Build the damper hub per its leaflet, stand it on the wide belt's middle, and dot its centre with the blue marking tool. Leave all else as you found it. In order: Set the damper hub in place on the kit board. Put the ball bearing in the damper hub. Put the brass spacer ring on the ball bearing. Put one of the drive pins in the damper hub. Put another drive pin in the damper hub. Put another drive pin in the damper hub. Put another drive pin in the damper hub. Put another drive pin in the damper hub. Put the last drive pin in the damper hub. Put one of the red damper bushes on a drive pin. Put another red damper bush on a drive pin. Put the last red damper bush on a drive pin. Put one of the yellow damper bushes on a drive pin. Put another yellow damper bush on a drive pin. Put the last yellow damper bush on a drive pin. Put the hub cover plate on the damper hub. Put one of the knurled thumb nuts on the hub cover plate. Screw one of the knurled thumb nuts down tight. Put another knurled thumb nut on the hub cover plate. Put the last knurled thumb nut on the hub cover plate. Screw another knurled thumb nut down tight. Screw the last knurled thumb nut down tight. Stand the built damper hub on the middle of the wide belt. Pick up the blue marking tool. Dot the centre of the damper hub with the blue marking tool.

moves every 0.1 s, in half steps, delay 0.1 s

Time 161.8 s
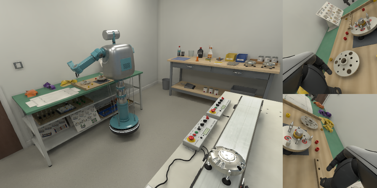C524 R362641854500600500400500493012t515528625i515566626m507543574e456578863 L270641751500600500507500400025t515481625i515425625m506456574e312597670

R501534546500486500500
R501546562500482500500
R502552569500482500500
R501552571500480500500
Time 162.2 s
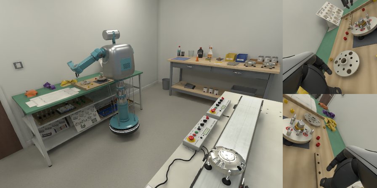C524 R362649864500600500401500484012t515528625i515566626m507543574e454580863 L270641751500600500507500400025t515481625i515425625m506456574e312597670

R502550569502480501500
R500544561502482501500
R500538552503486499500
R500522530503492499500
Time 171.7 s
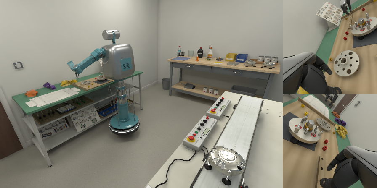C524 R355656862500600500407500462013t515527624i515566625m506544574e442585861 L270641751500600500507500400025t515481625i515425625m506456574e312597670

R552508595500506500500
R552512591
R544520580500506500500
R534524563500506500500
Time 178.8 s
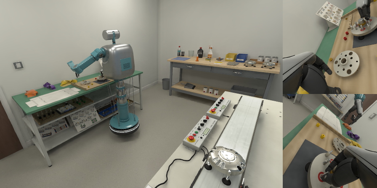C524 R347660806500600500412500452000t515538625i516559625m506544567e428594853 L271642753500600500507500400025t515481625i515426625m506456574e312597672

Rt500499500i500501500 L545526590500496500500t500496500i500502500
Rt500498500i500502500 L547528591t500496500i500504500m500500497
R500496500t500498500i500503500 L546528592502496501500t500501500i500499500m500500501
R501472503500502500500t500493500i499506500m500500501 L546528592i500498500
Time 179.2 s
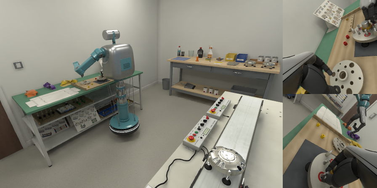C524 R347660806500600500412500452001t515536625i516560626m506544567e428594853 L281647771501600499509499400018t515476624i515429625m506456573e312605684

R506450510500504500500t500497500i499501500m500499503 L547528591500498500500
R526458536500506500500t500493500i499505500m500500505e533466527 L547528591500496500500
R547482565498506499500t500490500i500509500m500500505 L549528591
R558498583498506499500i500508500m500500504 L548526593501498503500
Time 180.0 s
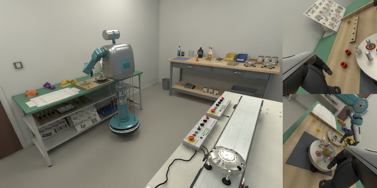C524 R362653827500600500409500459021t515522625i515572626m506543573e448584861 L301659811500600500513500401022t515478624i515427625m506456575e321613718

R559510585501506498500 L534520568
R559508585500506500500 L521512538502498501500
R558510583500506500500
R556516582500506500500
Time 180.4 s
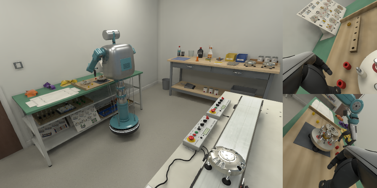C524 R375655845500600500407500463021t515522625i515572626m506543574e462580862 L308664825500600500515499401022t515478624i515427625m506456575e327612731

R555524579500506500500e534490495
R547536565
R533544549501504498500
R518532525
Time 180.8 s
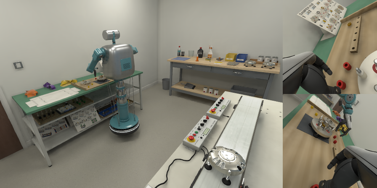C524 R386660862499600500406499467021t515522625i515572626m506543574e470578861 L308664825500600500515500401022t515478624i515427625m506456575e327613731

hold
hold
hold
hold
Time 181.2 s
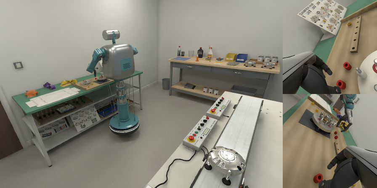C524 R388664865500600500405500468021t515522625i515572626m506543574e470580860 L308664825500600500515500401022t515478624i515427625m506456575e327613731

hold
R498500499
hold
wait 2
L500522500
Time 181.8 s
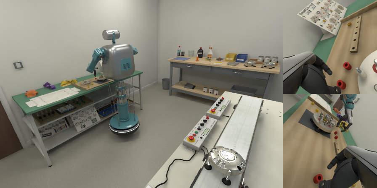C524 R388664865500600500405500468021t515522625i515572626m506543574e470580860 L308664825500600500515500401022t515478624i515427625m506456575e327613731

L500544500
L500550500
L500538500
L500522500
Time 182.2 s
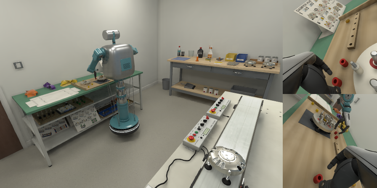C524 R388664865500600500405500468021t515522625i515572626m506543574e470580860 L308671825500600500515500401022t515478624i515427625m506456575e329613732

hold
hold
Lt500497500i500502500
Lt500495500i500504500
Lt500495500
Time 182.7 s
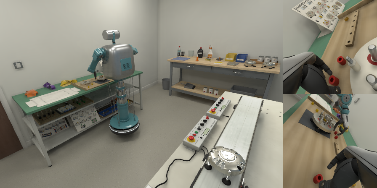C524 R388664865500600500405500468021t515522625i515572626m506543574e470580860 L308674825500600500515500401020t515477624i515428625m506456575e330614733

Lt500496500i500504500
Lt500496500i500504500
Lt500496500i500504500
Lt500496500i500504500
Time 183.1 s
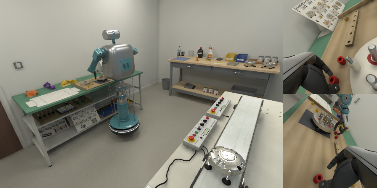C524 R388664865500600500405500468021t515522625i515572626m506543574e470580860 L308674825500600500515500401012t515471624i516433625m507456575e330614733

Lt500496500i500504500
Lt500501500i499500500
Lt500497499i500503499m500500498
Li501504499m500500497
L500492500t500495499i501505499m500500497
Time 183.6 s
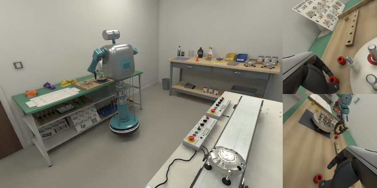C524 R388664865500600500405500468021t515522625i515572626m506543574e470580860 L308674825500600500515500401009t515470624i515435625m507456574e330614733

L501478498m500500497
L507454495t500495499m500500497
L517434493m500500497
L529420488498502499500m500500497
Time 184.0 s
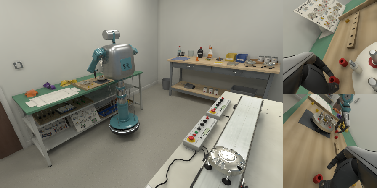C524 R388664865500600500405500468021t515522625i515572626m506543574e470580860 L308669824500600500515500401008t515469624i516436625m507456570e328614731

L540418480498504499500m500500497
L558430472500508500500
L573448464500512500500
L585466459498512499500
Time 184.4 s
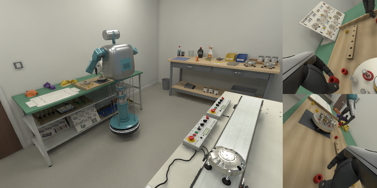C524 R388664865500600500405500468021t515522625i515572626m506543574e470580860 L317652820500600500512500401008t515469624i516436625m507456567e326615725

L591482456498512499500
L591496456498514499500
L589506456498514499500
L576524463499510497500
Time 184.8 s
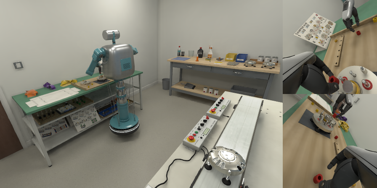C524 R388664865500600500405500468021t515522625i515572626m506543574e470580860 L338647810499600500502500400008t515469624i516436625m507456566e330621717

L555536473
L530528486498502499500
Le497500496
L502502501
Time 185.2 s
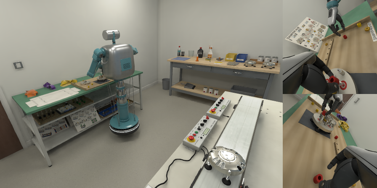C524 R388664865500600500405500468021t515522625i515572626m506543574e470580860 L347653805500600500498500400008t515469624i516436625m507456566e333624713

hold
R500502500
R501522498 L499500502
R503544499 L498502504
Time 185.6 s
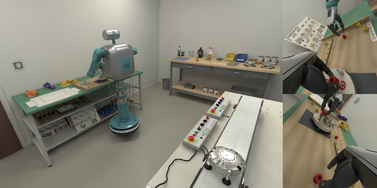C524 R388664865500600500405500468021t515522625i515572626m506543574e470580860 L348653805500600500498500400008t515469624i516436625m507456566e332623713

R503548499 L498504504
R500538500 L500504500
R500522500 L500506500
L498510499
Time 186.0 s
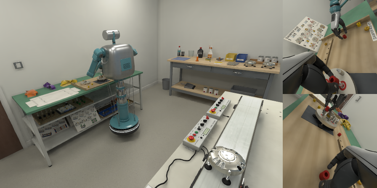C524 R388673864500600500405500468021t515522625i515572626m506543574e467585859 L347653806500600499498499400008t515469624i516436625m507456566e332623713

L500512500
L500512500
L500514500
L500516500
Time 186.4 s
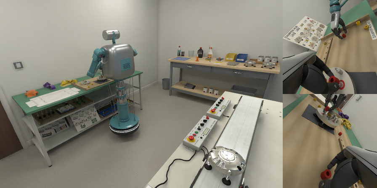C524 R389674865500600500405500468021t515522625i515572626m506543574e467586859 L347656806500600499498499400008t515469624i516436625m507456566e333624713

L500522500
L500524500
L501520498
L500514500
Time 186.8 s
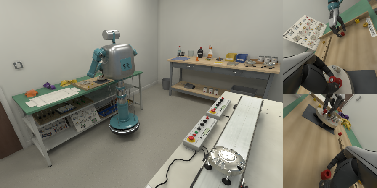C524 R389674865500600500405500468021t515522625i515572626m506543574e467586859 L347660806500600499498499400008t515469624i516436625m507456566e334625712

L500508500
L500502500503500499500
Lt501495499
Rt500505500i500496500 L500502500500500500500
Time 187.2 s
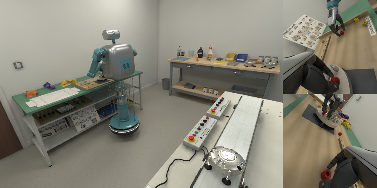C524 R389674865500600500405500468021t515522625i515572626m506543574e467586859 L347662806500600500498500400008t515469624i516436625m507456566e334625711

Rt500507500i500494500
Rt500507500i500494500
Rt500506500i500494500
Rt500506500i500494500
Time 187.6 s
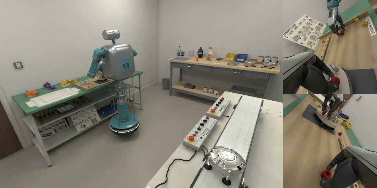C524 R389674865500600500405500468013t515528625i515567626m506543574e467586859 L347662806500600500498500400008t515469624i516436625m507456566e334625711

Rt500506500i500494500
Rt500503499i500497499
Rt501506498i501493498m500500498
Rm500500497
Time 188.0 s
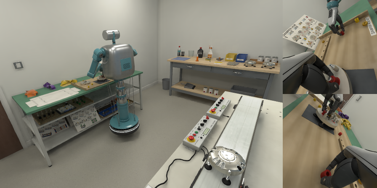C524 R389674865500600500405500468008t515531625i515564626m506543574e467586859 L347662806500600500498500400008t515469624i516436625m507456566e334625711

Rt501508498i501492498m500500497
Rt500508498m500500497
hold
Rm500500497
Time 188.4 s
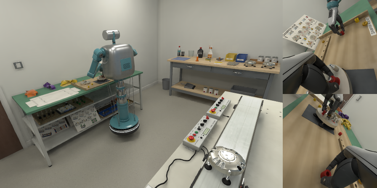C524 R389674865500600500405500468007t515531625i515563626m506544571e467586859 L347662806500600500498500400008t515469624i516436625m507456566e334625711

R500498500 Lt501496499i500503499
R500490500m500500497 Lt500499500i500501500
R496480498 Lt500501500i500499500
R480466483 Lt500501500i500499500
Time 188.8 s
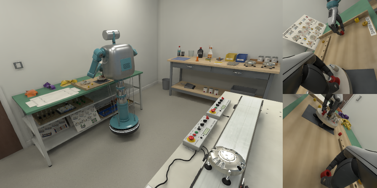C524 R389673864500600500405500468007t515531625i515563626m506544568e467585859 L347662806500600500498500400008t515469624i515436625m507456566e334625711

R460458465 Lt500502500i500498500
R441460449 Lt500503500i500497500
R427468437e451490511 L500494500t500503500i500497500
R421472431e441494509 L500472500t500504500m500500502
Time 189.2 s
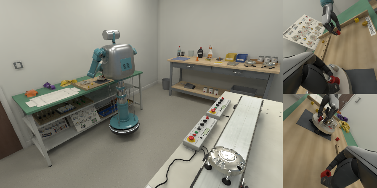C524 R381666858500600500405500468007t515531625i515563626m506544567e464582861 L347662806500600500498500400012t515471624i516433625m507456566e334625711

R419472430499500502500e436500505 L495448497m500500505
R419472430 L482438479t500505500i500496500m500500506
R421472431 L468444458m500500502
R420472428 L454470437m499500502
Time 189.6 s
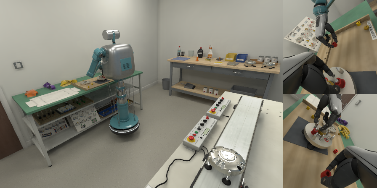C524 R364660843500600500405500468007t515531625i515563626m506544567e451582862 L346653804500600500498500400017t515476624i516430625m507456571e331623711

R419472430 L444498423m499500503
R421474431 L439514418m500500503
R423478432e416504478 L439518418
R431490439 L438520420
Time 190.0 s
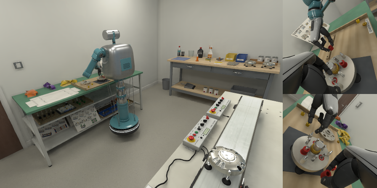C524 R347654828500600500405500468007t515531625i515563626m506544567e434585859 L335650789500600500498500400021t515478624i516428625m506457574e325619695

R441502449 L438522420
R466504471 L440528421
L444534423500502500500
R500500500 L454544437
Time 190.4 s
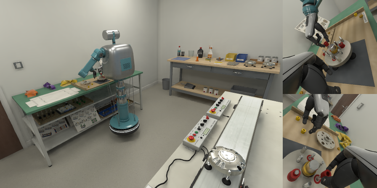C524 R334653817500600500405500468007t515531625i515563626m506544567e421587854 L321655771500600500498500400021t515478624i516428625m506456574e322611675

L465548454
R500500500 L481534476
L493512492
hold
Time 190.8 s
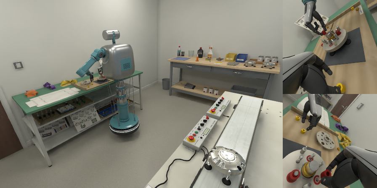C524 R334653817500600500405500468007t515531625i515563626m506544567e421587854 L314664761500600501497501400021t515478624i516428625m506456574e322606667

hold
R499502502
R499504502
R499508502
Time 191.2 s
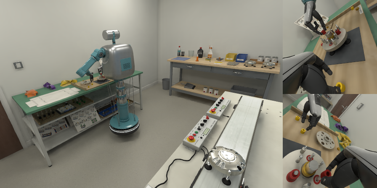C524 R334653818500600500405500468007t515531625i515563626m506544567e421587854 L314664761500600500497500400021t515478624i516428625m506456574e322606666

R500510500
R500510500
R500512500
R500514500
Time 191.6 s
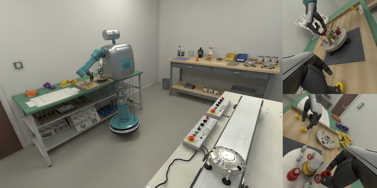C524 R334655818500600500405500468007t515531625i515563626m506544567e421588854 L314664761500600500497500400021t515478624i516428625m506456574e322606666

R500516500
R500520500501500498500
R500524500
R500524500500500500500
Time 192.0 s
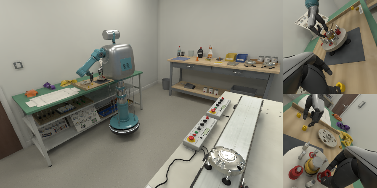C524 R334659818500600500405501468007t515531625i515563626m506544567e421589853 L314664761500600500497500400021t515478624i516428625m506456574e322606666

R500518500
R500510500
hold
R500500500
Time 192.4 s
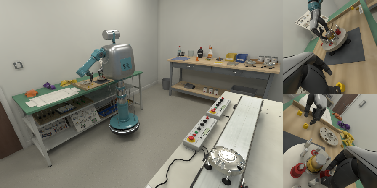C524 R334662818500600500405500468007t515531625i515563626m506544567e420591852 L314664761500600500497500400021t515478624i516428625m506456574e322606666

hold
Rt501506499i501494499
Rt500502500i500498500
Rt500499500i500501500
Rt500499500i500501500
Rt500498500i500502500
Rt500498500i500502500
Rt500494499i500505499m500500501
Rt500495499i500504499m500499503
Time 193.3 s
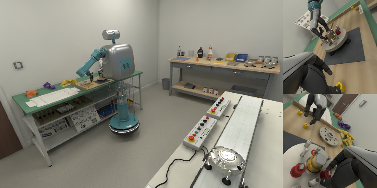C524 R334662818500600500405500468011t515529625i515566626m506544567e420591852 L314664761500600500497500400021t515478624i516428625m506456574e322606666

Rt501497500i500502500m500498504
Rm500499504
R500496500
R500472500t500501500m500500502
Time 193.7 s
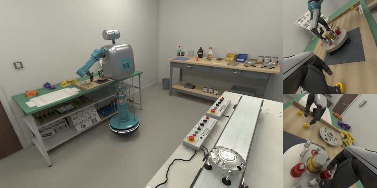C524 R334662818500600500405500468017t515524625i515570626m507542571e420591852 L314664761500600500497500400021t515478624i516428625m506456574e322606666

R498450504500504500500t500499500i500501500m500501502
R489454512500512500500t500497500i500503500
R482474522500522500500
R474490527500530500500m500501501
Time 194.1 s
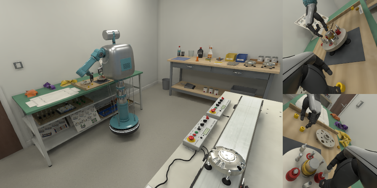C524 R333655819500600500404500472018t515523625i515571626m507543573e421588853 L314664761500600500497500400021t515478624i516428625m506456574e322606666

R472504531500534500500
R471510534500534500500e482508486
R470516536500534500500e479508484
R470520536500534500500
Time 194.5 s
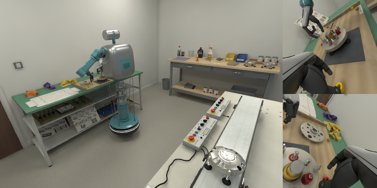C524 R328654825501600500400500495021t515522625i515572626m507543574e418589851 L314664761500600500497500400021t515478624i516428625m506456574e322606666

R472526532500530500500
R472536532502522501500
R473544529502514501500
R484532517
